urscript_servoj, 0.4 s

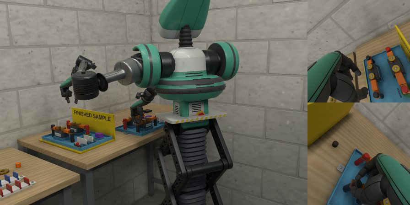R joints 89 3 -111 113 -143 71 -84, 307 159 74, 2 2 -100, 86 51 2, 7, tips 15 32 124, 15 62 125, 7 45 63, -10 43 56, -22 41 51. L joints 113 121 -101 134 56 -82 57, 310 502 225, 0 0 -100, -71 -71 0, 17, tips 15 -24 124, 15 -69 125, 7 -44 74, -10 -40 66, -22 -39 59. Torso joints 331. Base. Camera -1193 642 502, 91 -36 -20, -37 -93 -3
servoj([1.5488, 0.0504, -1.9374, 1.9734, -2.4926, 1.2407, -1.4725]) # right
rq_move(237) # right
set_thumb([0.015, 0.032, 0.124]) # right
set_index([0.015, 0.062, 0.125]) # right
set_middle([0.007, 0.045, 0.063]) # right
set_ring([-0.010, 0.043, 0.056]) # right
set_little([-0.022, 0.041, 0.051]) # right
servoj([1.9731, 2.1145, -1.7626, 2.3387, 0.9778, -1.4299, 1.0034]) # left
rq_move(209) # left
set_thumb([0.015, -0.024, 0.124]) # left
set_index([0.015, -0.069, 0.125]) # left
set_middle([0.007, -0.044, 0.074]) # left
set_ring([-0.010, -0.040, 0.066]) # left
set_little([-0.022, -0.039, 0.059]) # left
set_torso([0.331])
set_base([0.000, 0.000, 0.0000])

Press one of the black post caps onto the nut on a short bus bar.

servoj([1.5705, 0.0628, -1.9156, 1.9934, -2.4649, 1.2502, -1.4843]) # right
rq_move(222) # right
set_thumb([0.015, 0.027, 0.124]) # right
set_index([0.016, 0.065, 0.125]) # right
set_middle([0.007, 0.045, 0.064]) # right
set_ring([-0.010, 0.043, 0.057]) # right
set_little([-0.021, 0.041, 0.052]) # right
set_index([0.015, -0.069, 0.126]) # left
set_middle([0.006, -0.044, 0.074]) # left
set_little([-0.021, -0.039, 0.059]) # left
